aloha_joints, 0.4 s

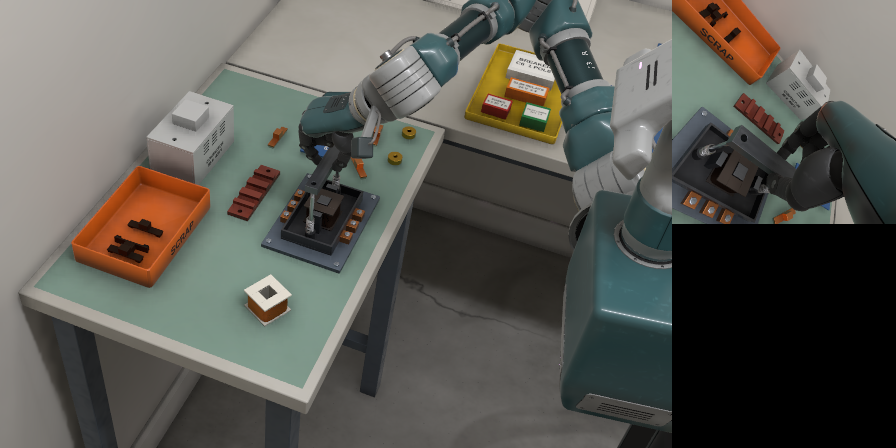R joints 128 62 -114 130 71 -87 71, 464 -221 129, -3 -20 -98, 99 -16 0, 7, tips 15 31 124, 15 61 125, 6 45 63, -10 42 56, -22 42 51. Torso joints 527. Base. Camera 294 740 977, 11 -70 -71, -97 -22 7
[2.241, 1.075, -1.983, 2.264, 1.243, -1.517, 1.243, 0.07, 0.015, 0.031, 0.124, 0.015, 0.061, 0.125, 0.006, 0.045, 0.063, -0.010, 0.042, 0.056, -0.022, 0.042, 0.051, 0.527, 0.000, 0.000, 0.000]

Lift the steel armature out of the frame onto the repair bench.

[2.281, 1.007, -1.942, 2.187, 1.326, -1.544, 1.212, 0.00, 0.016, 0.045, 0.120, 0.018, 0.049, 0.121, 0.006, 0.045, 0.063, -0.011, 0.042, 0.056, -0.022, 0.042, 0.050, 0.526, 0.000, 0.000, 0.000]
